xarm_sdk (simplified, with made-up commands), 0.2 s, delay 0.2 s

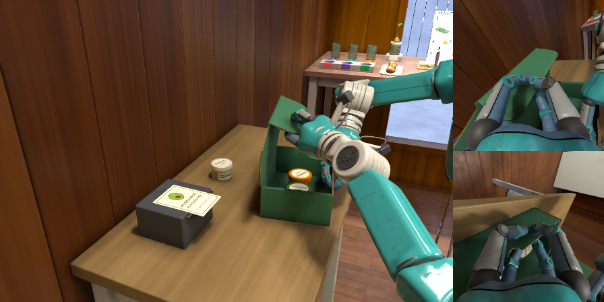R 416 -13 60, 25 65 -72, 74 35 57, 3, tips 0 -10 121, 11 0 122, 0 6 123, -5 0 123. L 501 -23 198, 46 -89 0, -83 -43 36, 3, tips 0 6 124, 6 0 122, 0 -10 123, -9 0 123. Base. Camera 537 741 486, 13 -90 -42, -99 -14 -2
right.set_servo_cartesian([416.2, -12.6, 60.0, 141.5, -23.4, 132.7])
right.set_gripper_position(20)
right.move_thumb(0.0, -10.2, 121.2)
right.move_index(11.2, 0.0, 122.1)
right.move_middle(0.0, 6.2, 122.7)
right.move_ring(-5.4, 0.0, 123.1)
left.set_servo_cartesian([500.8, -23.1, 197.8, 89.3, -68.8, 27.9])
left.set_gripper_position(20)
left.move_thumb(0.0, 6.4, 123.6)
left.move_index(6.3, 0.0, 121.7)
left.move_middle(0.0, -10.0, 123.4)
left.move_ring(-8.7, 0.0, 123.1)
base.move(0.0, 0.0, 0.0)

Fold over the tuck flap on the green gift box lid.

right.set_servo_cartesian([416.1, -13.0, 60.7, 141.6, -23.3, 132.5])
right.set_gripper_position(0)
right.move_thumb(0.0, -0.5, 115.7)
right.move_index(-10.8, 1.0, 107.1)
right.move_middle(0.0, -16.1, 106.4)
right.move_ring(20.6, 1.0, 102.1)
left.set_servo_cartesian([504.8, -23.0, 188.8, 78.5, -75.9, 38.5])
left.set_gripper_position(0)
left.move_thumb(0.0, -12.1, 111.6)
left.move_index(-14.7, 0.0, 106.7)
left.move_middle(0.0, 15.0, 105.4)
left.move_ring(13.3, 0.0, 107.9)
base.move(-0.2, 0.0, 0.0)
